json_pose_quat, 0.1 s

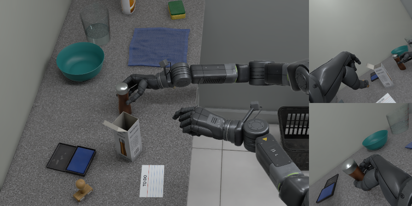R 536 -592 78, 88 31 -37, 34 -94 0, 35, tips 15 19 125, 21 67 126, 4 69 126, -12 68 122, -28 66 109. L 454 -227 278, 46 -53 -71, -54 47 -70, 39, tips 15 -10 124, 15 -84 125, 6 -44 74, -10 -40 66, -22 -39 60. Camera 839 663 1429, -21 -64 -74, -93 37 -5
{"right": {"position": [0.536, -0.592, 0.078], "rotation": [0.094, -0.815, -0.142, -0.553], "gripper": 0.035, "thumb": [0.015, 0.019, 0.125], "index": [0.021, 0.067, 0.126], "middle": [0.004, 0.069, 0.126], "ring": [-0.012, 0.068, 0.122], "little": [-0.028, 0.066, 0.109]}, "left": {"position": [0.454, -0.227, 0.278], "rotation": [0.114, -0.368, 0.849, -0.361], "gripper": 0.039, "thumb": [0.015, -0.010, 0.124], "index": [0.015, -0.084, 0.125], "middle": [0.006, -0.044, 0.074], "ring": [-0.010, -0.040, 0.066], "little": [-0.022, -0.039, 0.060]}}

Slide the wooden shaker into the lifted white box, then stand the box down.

{"right": {"gripper": 0.018, "thumb": [0.017, 0.039, 0.121], "index": [0.021, 0.060, 0.124], "middle": [0.004, 0.064, 0.125], "ring": [-0.012, 0.065, 0.121], "little": [-0.027, 0.065, 0.109]}, "left": {"position": [0.457, -0.257, 0.255], "rotation": [0.127, -0.308, 0.849, -0.410], "gripper": 0.040, "middle": [0.006, -0.044, 0.075], "ring": [-0.010, -0.040, 0.067], "little": [-0.021, -0.039, 0.060]}}
